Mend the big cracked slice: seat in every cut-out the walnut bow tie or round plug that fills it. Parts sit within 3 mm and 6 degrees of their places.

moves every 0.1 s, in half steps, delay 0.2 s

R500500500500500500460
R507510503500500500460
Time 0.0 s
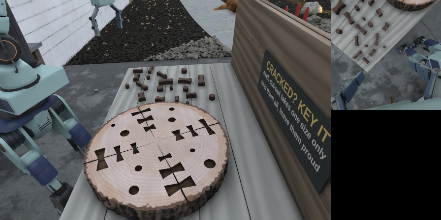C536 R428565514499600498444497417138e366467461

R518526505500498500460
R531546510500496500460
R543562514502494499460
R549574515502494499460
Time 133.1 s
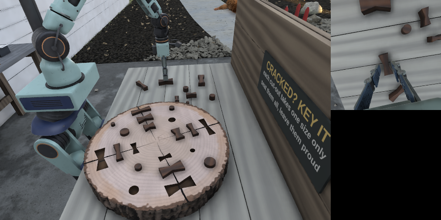C536 R491627509501600500503500400039e445489477

R500508500
R497504499
R500502500
R500502500
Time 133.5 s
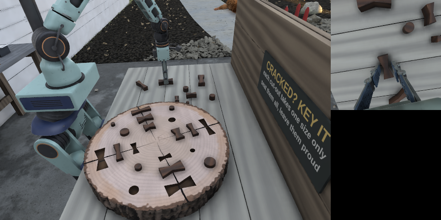C536 R491631509502600500503500400039e447491478

R500500500501500502461
hold
hold
hold
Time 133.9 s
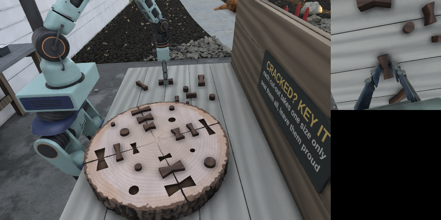C536 R491631509501600500503500400038e447492478

hold
hold
hold
hold
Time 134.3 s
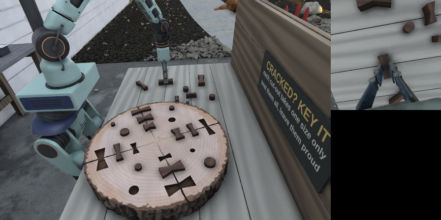C536 R491631508501600500503500400022e447492478

R501482490
R500464476
R500454450500498500500
R499456426500496500500
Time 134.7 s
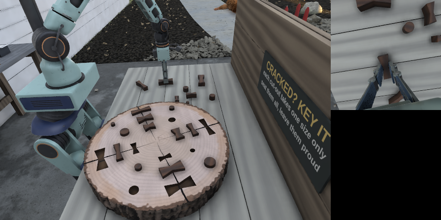C536 R491631508501600500503500400021e447491477

R499458409498494501500
R498460400498494501500
R500464396498494501500
R499468395498494501500
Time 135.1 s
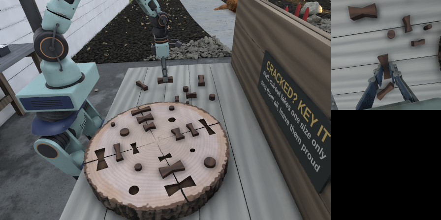C536 R491620493501600500506500400021e443482466

R499472395498494501500
R500474392500494500500
R501478393500494500500
R501478393498494501500
